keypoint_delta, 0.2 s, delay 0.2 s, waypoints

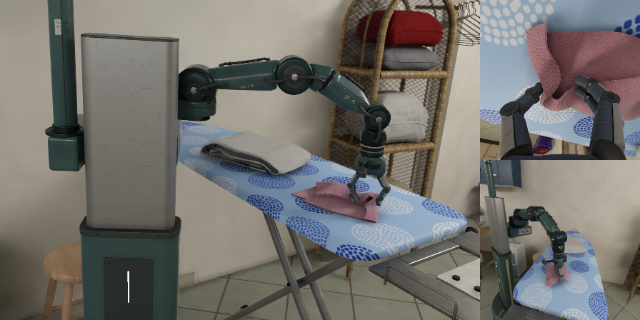R 362 448 1203, 6 100 5, -89 3 45, 43, tips 0 -29 122, 10 28 123, -10 28 124. Camera 1385, 2 29 96, 100 -6 0

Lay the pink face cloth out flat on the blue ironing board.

R516500492505497498505500498t500500500i500500500m500500500
